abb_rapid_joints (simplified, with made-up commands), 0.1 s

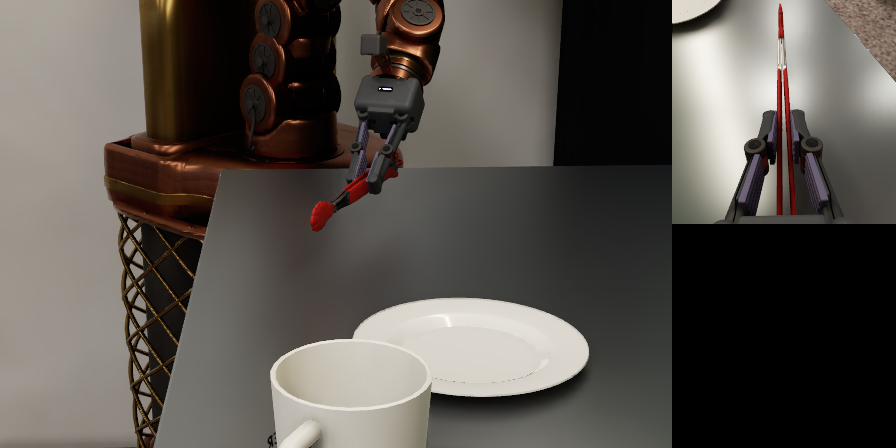R joints 7 6 22 27 67 -20 110, 556 -379 63, 30 -73 -62, -93 -38 -1, 12. Torso joints 507. Camera 1374 -1300 409, -65 69 -31, 73 68 0
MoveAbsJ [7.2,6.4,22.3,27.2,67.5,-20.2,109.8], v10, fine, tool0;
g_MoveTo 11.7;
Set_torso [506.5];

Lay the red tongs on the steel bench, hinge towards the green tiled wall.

MoveAbsJ [-1.5,7.4,23.6,25.0,72.6,-23.6,112.2], v400, fine, tool0;
g_MoveTo 6.0;
